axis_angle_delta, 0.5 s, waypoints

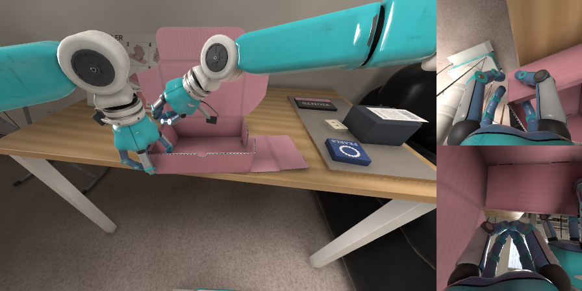R 498 167 850, 15 77 -62, -72 52 47, 3, tips 0 -8 123, 6 0 123, 0 8 124, -6 0 123. L 394 168 781, 5 -3 -100, 90 43 4, 26, tips 0 21 122, 18 0 121, 0 -18 121, -24 0 122. Base. Head 2 40. Camera 161 3 1034, 77 3 -64, 4 -100 0

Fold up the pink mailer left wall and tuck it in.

right position: 0.0 0.0 0.0; gripper: 0.0; thumb: 0.0 0.4 -0.2; index: -0.6 0.0 -0.3; middle: 0.0 -0.7 -0.4; ring: 0.6 0.0 -0.3
left position: 0.4 -0.3 -0.6; rotation: -0.08 -0.10 0.99 20.9; gripper: 3.2; thumb: 0.0 0.3 0.1; index: 0.2 0.0 0.2; middle: 0.0 -0.1 0.2; ring: -0.1 0.0 0.2
base: 0.0 0.0 0.0
